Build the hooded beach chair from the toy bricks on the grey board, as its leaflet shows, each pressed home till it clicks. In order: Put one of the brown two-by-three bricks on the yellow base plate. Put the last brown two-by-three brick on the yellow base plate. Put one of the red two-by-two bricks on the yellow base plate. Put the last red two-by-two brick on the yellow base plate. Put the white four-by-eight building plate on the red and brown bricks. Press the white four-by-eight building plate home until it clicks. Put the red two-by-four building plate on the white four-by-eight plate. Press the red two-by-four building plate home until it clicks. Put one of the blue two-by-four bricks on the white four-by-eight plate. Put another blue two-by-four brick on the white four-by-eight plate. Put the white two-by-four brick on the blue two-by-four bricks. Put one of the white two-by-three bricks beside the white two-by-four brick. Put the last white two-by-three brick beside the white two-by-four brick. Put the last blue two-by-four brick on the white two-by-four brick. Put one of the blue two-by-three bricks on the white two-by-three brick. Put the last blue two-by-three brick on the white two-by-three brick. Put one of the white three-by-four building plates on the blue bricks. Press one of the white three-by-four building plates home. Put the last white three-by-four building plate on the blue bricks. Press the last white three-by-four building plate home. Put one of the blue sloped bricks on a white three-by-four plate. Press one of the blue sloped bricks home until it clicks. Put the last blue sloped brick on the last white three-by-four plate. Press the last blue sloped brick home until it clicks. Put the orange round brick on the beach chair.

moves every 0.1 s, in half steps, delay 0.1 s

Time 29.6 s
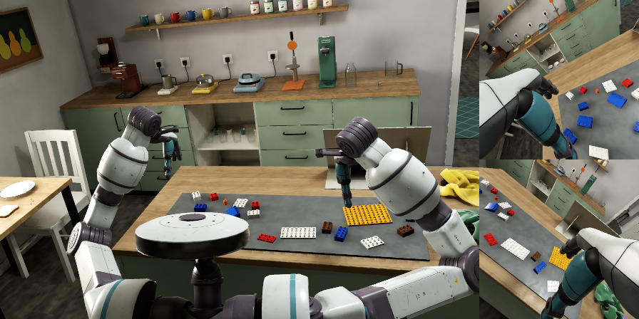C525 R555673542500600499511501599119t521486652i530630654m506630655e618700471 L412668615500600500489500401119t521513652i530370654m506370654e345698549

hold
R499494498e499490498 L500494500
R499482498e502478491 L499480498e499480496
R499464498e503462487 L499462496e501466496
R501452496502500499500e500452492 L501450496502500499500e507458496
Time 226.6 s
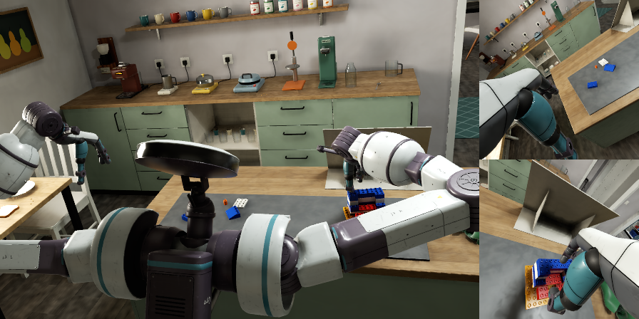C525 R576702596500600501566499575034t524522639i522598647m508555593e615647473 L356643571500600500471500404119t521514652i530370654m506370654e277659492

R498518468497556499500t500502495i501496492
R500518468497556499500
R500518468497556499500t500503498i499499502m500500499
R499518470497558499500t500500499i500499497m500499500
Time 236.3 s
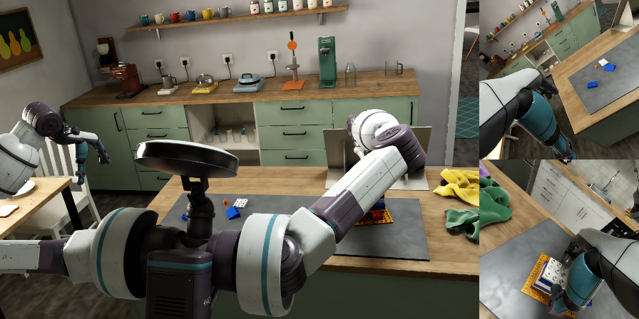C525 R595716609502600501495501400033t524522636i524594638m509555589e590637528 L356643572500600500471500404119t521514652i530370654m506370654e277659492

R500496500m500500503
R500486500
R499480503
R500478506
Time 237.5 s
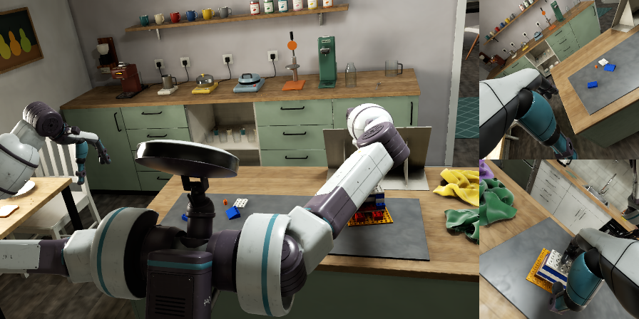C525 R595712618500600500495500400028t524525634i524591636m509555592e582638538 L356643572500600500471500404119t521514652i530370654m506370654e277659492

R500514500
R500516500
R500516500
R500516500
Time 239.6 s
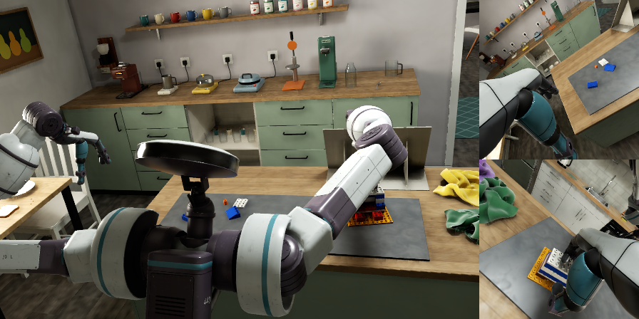C525 R595712619500600499496499400033t524524633i523598640m509554593e581639539 L356643572500600500472500404119t521514652i530370654m506370654e277659492

R496462500502506499500i501496496e487462499
R481454506502512499500i501495496e478458509
R460452514500518500500i501496497e467458514
R429462522500526500500e464470523
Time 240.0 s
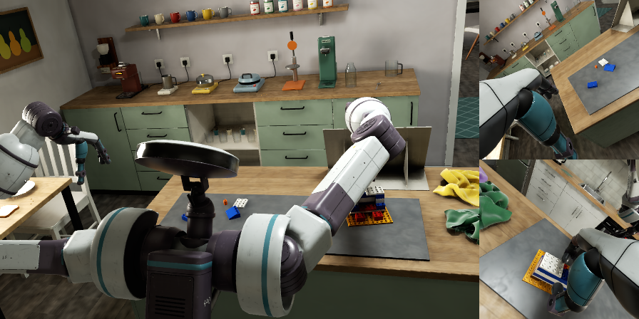C525 R591703620501600500487500401030t524524633i524594636m509554593e577630540 L356643571500600500471500404119t521514652i530370654m506370654e277658492

R404484529499534503500e469494525
R389502535499540503500e470504527
R381514538501546502500e473506528
R380520538501550502500e483518522
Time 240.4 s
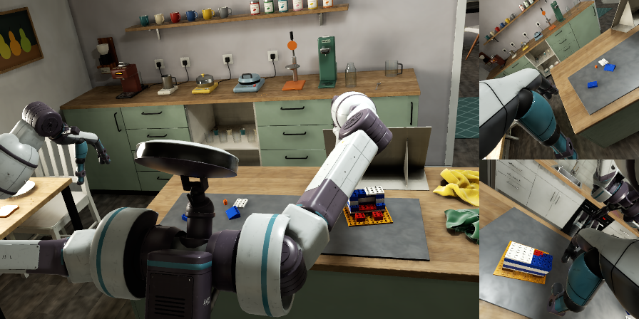C525 R568702627501600500459501409030t524523633i525593635m509554593e570629546 L356643572500600500472500404119t521514652i530370654m506370654e277658492

R379522537502552504500e494526517
R381522536502556504500e496520512
R381518536502558504500e493506509
R379520537502558504500e500512504
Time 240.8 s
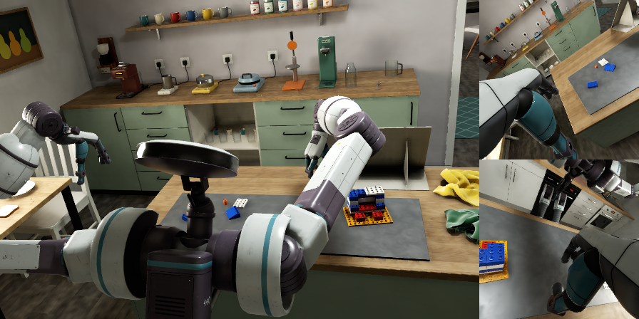C525 R541706634502600499426501433030t524523633i525593635m509554593e567632549 L356643572500600500471500404119t521514652i530370654m506370654e277659492

R377518537502558504500e505518502
R379522537502556506500e502512504
R380518538504556505500e493494503
R381518538503556503500e486486503
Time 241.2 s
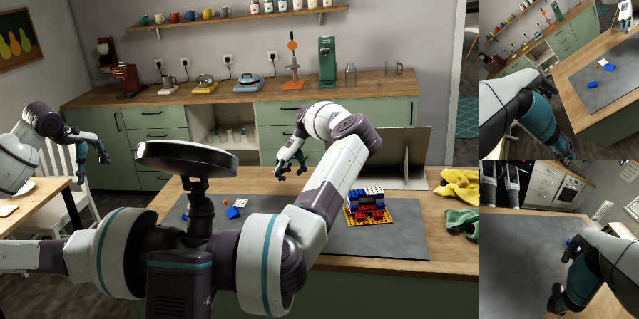C525 R515711642502600499405501470030t524523633i525593635m509554593e565633551 L356643572500600500471500404119t521514652i530370654m506370654e277659492

R379518537503554503500e481484506
R377520537504550505500e470482512
R381524536504548505500
R391530534503542503500
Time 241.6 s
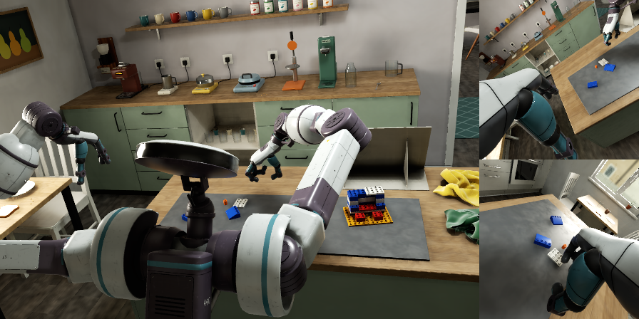C525 R489715650501600498400501508030t524523633i525593635m509554593e557629555 L356643571500600500472500404119t521514652i530370654m506370654e277659492

R404536529503534503500
R427544521505526502500
R452548515504520500500e480512515
R478544509503512501500e499526509
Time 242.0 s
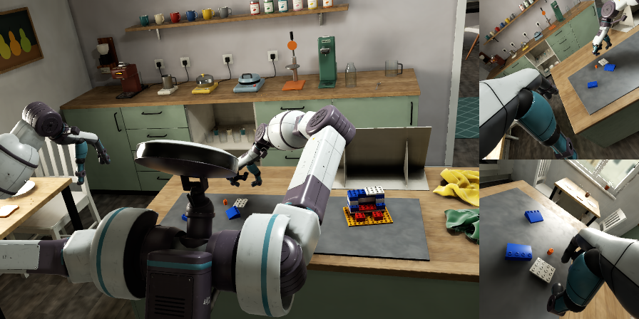C525 R472724655501600499404501529030t524523633i525593635m509554593e548629559 L356643572500600500471500404119t521514652i530370654m506370654e277659492

R493534503503506501500e509526505
R500518500
hold
hold
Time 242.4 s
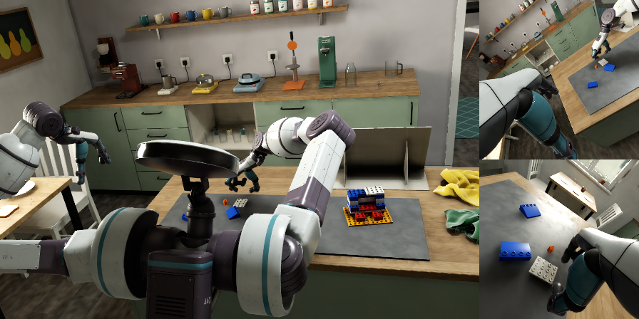C525 R471728656500600500405500532030t524523633i525593635m509554593e549632560 L357643572500600500471500404119t521514652i530370654m506370654e277659492

hold
R497504499
R488518496500502500500
R480532493e500520506
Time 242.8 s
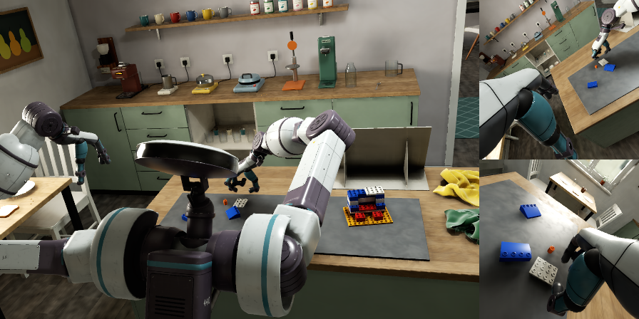C525 R470730655500600500405500532030t524523633i525593635m509554593e549633561 L356643572500600500471500404119t521514652i530370654m506370654e277659492

R483536494e509532505
R490532497
R497528499
R500522500501500502500
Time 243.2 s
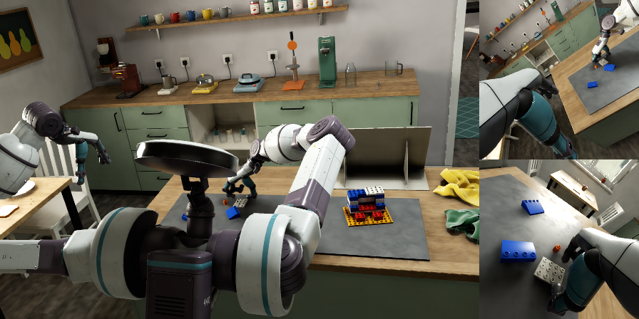C525 R468737654501600500406501533030t524523633i525593635m509554593e549638562 L356643572500600500471500404119t521514652i530370654m506370654e277658492

R500516500
R500510500t500502500i500498500
Rt500505500i500495500
hold
